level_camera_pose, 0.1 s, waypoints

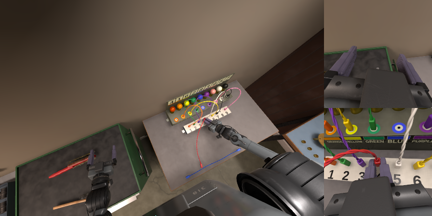R 352 913 254, -47 62 63, 80 0 60, 13. L -304 638 13, -27 40 87, 96 18 22, 94. Base. Head -25 68. Camera 987, 0 93 37, 100 0 0
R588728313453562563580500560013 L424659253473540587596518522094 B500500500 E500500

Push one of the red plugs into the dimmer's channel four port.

R588730313454563563580499560000 L424659253473541587596517521094 E501500
